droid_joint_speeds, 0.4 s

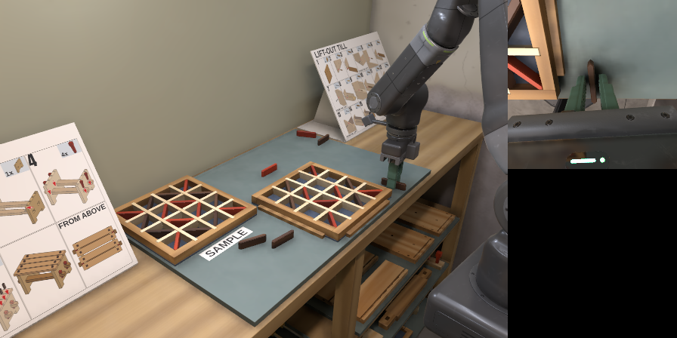R joints 13 35 108 0 37 -25, 417 -150 28, 0 0 -100, 20 -98 0, 18. Torso joints 487. Base. Camera -85 767 575, 66 -59 -46, -67 -74 -1

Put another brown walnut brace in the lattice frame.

[0.00, 0.01, -0.01, 0.00, 0.00, 0.00, 1.00, 0.000, 0.000, 0.000, 0.000]
